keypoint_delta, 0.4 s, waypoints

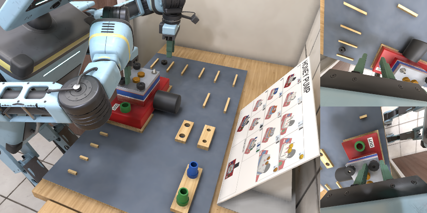R -125 481 757, 0 100 0, -91 -1 40, 35. L 47 471 946, 0 100 0, -23 0 -97, 39. Base. Camera 626, 1 62 78, 100 -1 0

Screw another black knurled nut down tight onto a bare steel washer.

R500500500482500496517501505 L500500500 B500500500
